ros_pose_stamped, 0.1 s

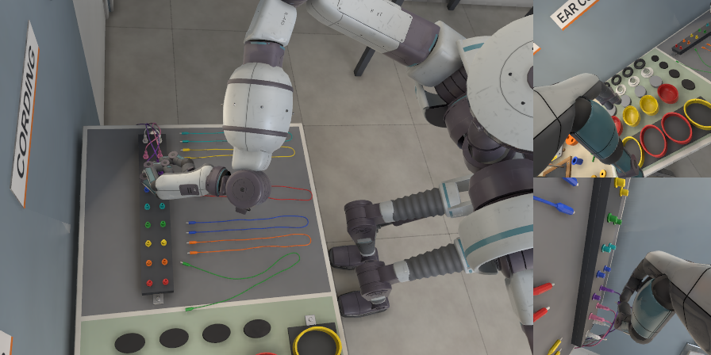R 815 -107 79, 40 -83 -38, 90 44 0, 0, tips 24 47 133, 27 68 136, 9 56 79. L 435 518 252, 0 0 -100, -100 0 0, 119, tips 21 14 152, 30 -130 154, 6 -130 154. Base. Camera 805 437 1068, -22 -44 -87, -98 11 19
right_pose: {position: {x: 0.8153, y: -0.1070, z: 0.0786}, orientation: {x: 0.440, y: 0.703, z: -0.297, w: 0.473}}
right_gripper: {position: 0.0000}
right_thumb: {thumb_x: 0.0241, thumb_y: 0.0473, thumb_z: 0.1332}
right_index: {index_x: 0.0274, index_y: 0.0678, index_z: 0.1357}
right_middle: {middle_x: 0.0089, middle_y: 0.0557, middle_z: 0.0789}
left_pose: {position: {x: 0.4349, y: 0.5181, z: 0.2524}, orientation: {x: -0.707, y: 0.707, z: 0.000, w: 0.000}}
left_gripper: {position: 0.1190}
left_thumb: {thumb_x: 0.0214, thumb_y: 0.0136, thumb_z: 0.1519}
left_index: {index_x: 0.0299, index_y: -0.1296, index_z: 0.1536}
left_middle: {middle_x: 0.0058, middle_y: -0.1301, middle_z: 0.1545}
base: {forward: 0.0000, left: 0.0000, turn_left: 0.000}

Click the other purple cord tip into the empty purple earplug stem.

right_pose: {position: {x: 0.8084, y: -0.1050, z: 0.0605}, orientation: {x: 0.441, y: 0.703, z: -0.299, w: 0.471}}
right_thumb: {thumb_x: 0.0251, thumb_y: 0.0503, thumb_z: 0.1312}
right_index: {index_x: 0.0284, index_y: 0.0638, index_z: 0.1327}
right_middle: {middle_x: 0.0089, middle_y: 0.0557, middle_z: 0.0788}
left_pose: {position: {x: 0.4351, y: 0.5178, z: 0.2524}, orientation: {x: -0.707, y: 0.707, z: 0.000, w: 0.000}}
base: {forward: 0.0000, left: -0.0001, turn_left: 0.000}
